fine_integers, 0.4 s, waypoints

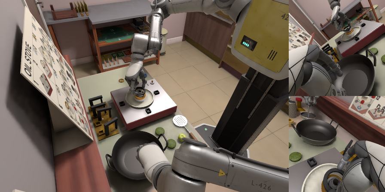R 534 -226 126, -16 25 -96, 87 49 -2, 31, tips 14 18 125, 17 82 125, 7 48 68, -11 46 60. L 666 141 158, 0 -20 -98, 0 98 -20, 26, tips 15 -30 134, 25 -71 135, 7 -72 135, -11 -43 71. Base. Camera 799 350 699, -32 -64 -69, -90 44 1
53388,-22632,12582,-14489,-24735,-1941,3093,1402,1777,12522,1663,8159,12532,670,4821,6804,-1083,4649,5999,66645,14091,15787,-84,-31210,3214,2558,1513,-2962,13398,2544,-7115,13534,660,-7165,13500,-1109,-4327,7083,0,0,0

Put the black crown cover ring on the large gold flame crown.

53621,-22488,11826,-14227,-23924,-592,1556,1603,4078,11914,1942,6155,11850,670,4823,6795,-1079,4567,6064,66630,14082,15801,-86,-31214,3204,2609,1529,-2934,13350,2544,-7135,13538,658,-7184,13507,-1109,-4326,7094,-12,7,-5
